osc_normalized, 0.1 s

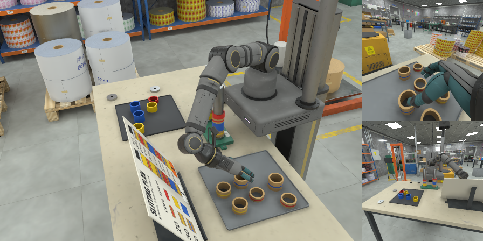R 327 337 879, -57 -25 -78, -40 92 0, 65, tips 12 0 105, 18 78 105, 3 77 105. Base. Camera 740 984 1646, -25 -77 -59, -93 35 -5

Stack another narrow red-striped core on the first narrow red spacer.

[-0.022, 0.087, -0.040, 0.004, -0.009, 0.026, -0.61, 0.000, 0.000, 0.000, 0.000, 0.000, 0.000, 0.000, 0.000, 0.000, 0.000, 0.000, 0.000]
